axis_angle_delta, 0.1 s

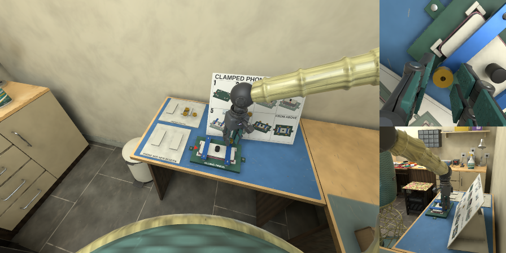R 596 -186 68, -1 -1 -100, -23 97 0, 33. Base. Head 0 46. Camera 131 -1 623, 70 0 -72, 0 -100 0

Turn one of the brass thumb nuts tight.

position: 0.0 0.0 0.0; rotation: 0.00 0.00 1.00 21.0
base: 0.0 0.0 0.0
